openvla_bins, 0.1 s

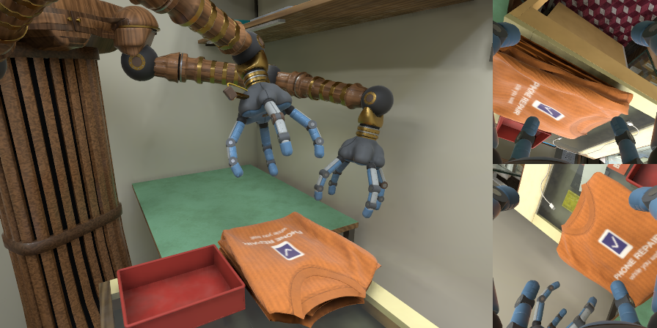R 71 -9 686, 24 95 -22, -5 24 97, 167, tips 0 -94 179, 92 0 179, 0 93 179, -92 0 179. L 289 101 884, -22 96 17, 95 18 26, 167, tips 0 95 179, 93 0 179, 0 -92 179, -93 0 179. Base. Camera 1377, -3 -96 -28

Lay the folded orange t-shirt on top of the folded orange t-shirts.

123 131 134 134 132 130 199 128 130 128 125 128 128 128 125 128 131 128 128 122 126 129 128 134 127 200 128 126 128 125 128 128 128 131 128 131 128 128 128 128 128
